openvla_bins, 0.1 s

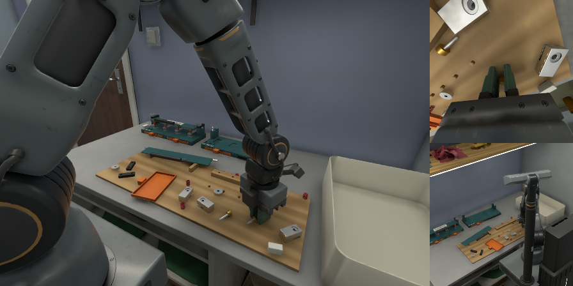R 112 175 475, 6 89 45, 56 35 -75, 13. Base. Camera 377, 1 -91 -41

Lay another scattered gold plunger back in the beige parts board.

128 128 128 128 128 128 64 128 128 128
